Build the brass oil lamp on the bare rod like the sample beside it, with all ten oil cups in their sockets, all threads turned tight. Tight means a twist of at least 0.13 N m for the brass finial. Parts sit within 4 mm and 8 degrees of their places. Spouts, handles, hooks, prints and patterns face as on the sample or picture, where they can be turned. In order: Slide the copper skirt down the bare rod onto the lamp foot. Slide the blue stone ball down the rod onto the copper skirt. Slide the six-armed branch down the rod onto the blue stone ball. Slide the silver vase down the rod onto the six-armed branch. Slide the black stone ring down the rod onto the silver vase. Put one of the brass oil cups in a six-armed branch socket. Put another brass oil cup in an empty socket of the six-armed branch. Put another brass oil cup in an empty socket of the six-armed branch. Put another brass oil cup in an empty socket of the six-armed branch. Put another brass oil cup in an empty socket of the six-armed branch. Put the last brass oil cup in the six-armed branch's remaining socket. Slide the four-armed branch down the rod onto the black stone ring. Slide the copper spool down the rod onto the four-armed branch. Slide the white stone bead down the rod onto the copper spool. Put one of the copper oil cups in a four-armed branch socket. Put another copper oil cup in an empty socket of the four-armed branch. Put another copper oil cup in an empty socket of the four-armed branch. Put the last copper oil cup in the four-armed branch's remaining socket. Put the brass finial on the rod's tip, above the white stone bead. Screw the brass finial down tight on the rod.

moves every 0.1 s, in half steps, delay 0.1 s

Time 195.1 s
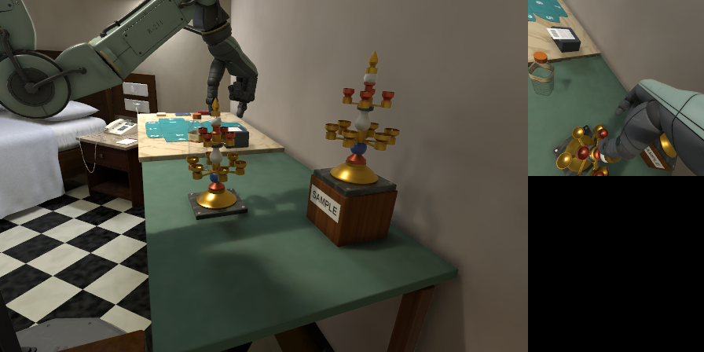C522 R480530437490599490570514570036t525519649i519596650m508553589r486548579e407514379

R518500491t494501500
R514502485t492499500
R511502479t492497500
R503502477t492494500
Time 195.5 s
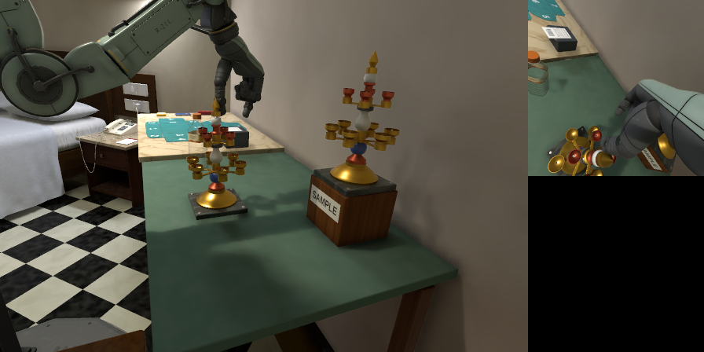C522 R484530436490599490570514570031t523524648i519596650m508553589r486548579e409513379

R496502477t494492500
R489502478t497490500
R485502483t500491500
R483502491t502493500
